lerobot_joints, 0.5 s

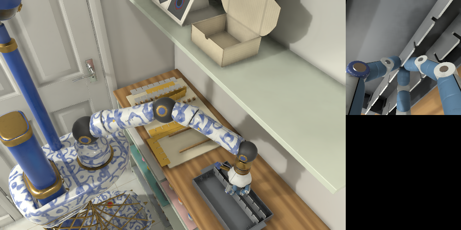R joints 33 66 -44 53 38 74 -63, 439 -488 53, -5 -2 -100, 100 -9 -4, 5, tips 0 -12 145, 8 5 144, -8 5 144. Torso joints 540. Base. Camera -113 -831 1126, 41 56 -72, 80 -60 -1
{"j1.pos": 33.3, "j2.pos": 65.5, "j3.pos": -43.9, "j4.pos": 52.9, "j5.pos": 38.1, "j6.pos": 74.2, "j7.pos": -62.6, "grip.pos": 3, "thumb_x.pos": 0.0, "thumb_y.pos": -12.4, "thumb_z.pos": 145.4, "index_x.pos": 7.8, "index_y.pos": 5.3, "index_z.pos": 143.9, "middle_x.pos": -8.1, "middle_y.pos": 5.1, "middle_z.pos": 144.2, "t1.pos": 540.0, "forward.pos": 0.0, "left.pos": 0.0, "turn_left.pos": 0.0}

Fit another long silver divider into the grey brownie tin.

{"j1.pos": 33.4, "j2.pos": 65.8, "j3.pos": -43.9, "j4.pos": 52.3, "j5.pos": 38.1, "j6.pos": 74.4, "j7.pos": -62.3, "grip.pos": 4, "thumb_x.pos": 0.0, "thumb_y.pos": -12.4, "thumb_z.pos": 145.4, "index_x.pos": 7.2, "index_y.pos": 5.0, "index_z.pos": 143.7, "middle_x.pos": -8.2, "middle_y.pos": 5.3, "middle_z.pos": 144.2, "t1.pos": 540.0, "forward.pos": -0.1, "left.pos": -0.1, "turn_left.pos": 0.0}
